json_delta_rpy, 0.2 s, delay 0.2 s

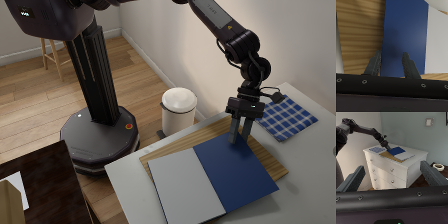R 372 -100 328, 4 100 -7, 100 -4 4, 110. L 365 785 53, 62 -1 -79, 51 -75 41, 40. Camera 812 675 599, -66 -16 -73, -25 97 2

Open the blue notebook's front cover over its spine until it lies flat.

{"left": {"position": {"x": -1.1, "y": -0.5, "z": -0.7}, "grip": 0.36}}
